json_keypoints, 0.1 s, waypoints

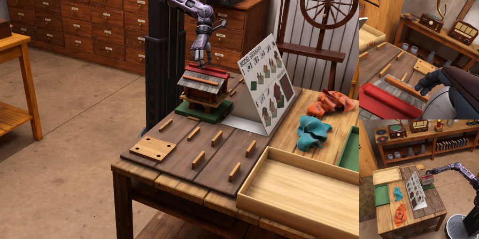R 544 -545 222, 30 0 -95, 12 -99 3, 51, tips 13 8 106, 20 72 106, 6 72 106, -8 34 52, -19 33 48. Base. Camera 1336 -1752 778, -53 70 -49, 79 62 3
{"arm": {"points": [507.4, -545.2, 336.7, 539.4, -509.3, 221.1, 547.7, -580.0, 223.4], "thumb": [12.6, 7.9, 105.5], "index": [20.2, 71.7, 105.9], "middle": [5.7, 71.9, 105.7], "ring": [-8.3, 34.1, 52.0], "little": [-18.5, 33.2, 47.6]}, "base": [0.0, 0.0, 0.000]}

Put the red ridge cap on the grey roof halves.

{"arm": {"points": [507.9, -544.3, 373.1, 528.7, -492.8, 255.4, 549.3, -591.2, 259.0], "thumb": [12.8, -10.2, 102.9], "index": [20.0, 89.6, 104.4], "middle": [5.7, 90.1, 105.3], "ring": [-8.3, 34.7, 53.0], "little": [-18.1, 32.8, 48.0]}, "base": [0.2, 0.4, 0.000]}
